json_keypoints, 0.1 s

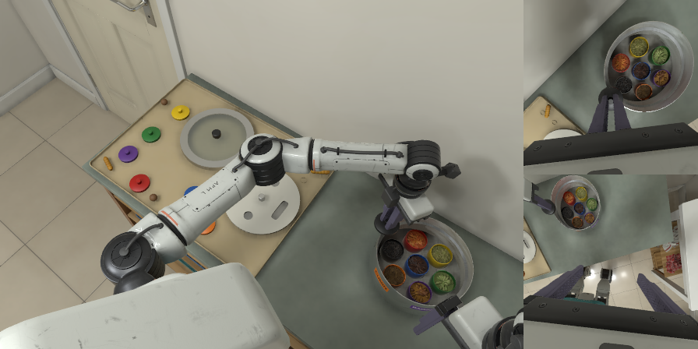R 416 -145 1155, 0 0 -100, 0 -100 0, 128. L 592 156 928, 0 0 -100, -13 -99 0, 12. Base. Camera 155 -80 1808, 22 48 -85, 89 -46 -3
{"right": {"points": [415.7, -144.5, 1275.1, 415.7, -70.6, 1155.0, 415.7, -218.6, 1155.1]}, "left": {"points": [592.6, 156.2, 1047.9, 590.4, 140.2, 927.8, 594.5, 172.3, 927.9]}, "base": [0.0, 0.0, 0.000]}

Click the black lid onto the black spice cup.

{"right": {"points": [415.7, -144.4, 1275.1, 415.7, -70.3, 1155.2, 415.6, -218.3, 1155.1]}, "left": {"points": [596.5, 123.2, 1046.8, 594.9, 113.4, 926.8, 597.8, 133.2, 926.9]}, "base": [-0.2, 0.0, 0.000]}
